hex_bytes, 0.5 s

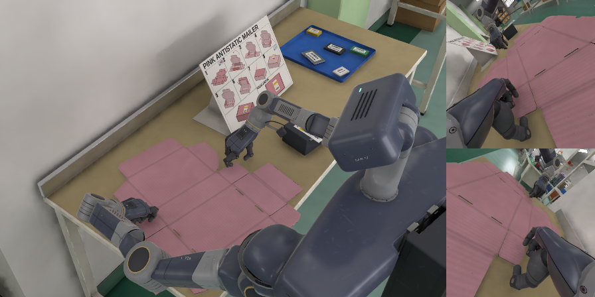R 57 1220 1191, -9 100 -2, -81 -8 -59, 29, tips 16 16 107, 16 78 107, 6 44 75, -10 40 66, -21 39 60. L -234 1231 926, 6 100 7, -70 9 -71, 29, tips 16 -16 107, 16 -77 107, 6 -44 74, -10 -40 66, -22 -39 59. Base. Camera 1241, 0 69 72, 100 -1 0

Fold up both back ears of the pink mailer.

8667EA8547F9848806B16800800800800800800800800800800800800800800800800800800800800800B1A800800800800800800800800800800800800800800800800800800
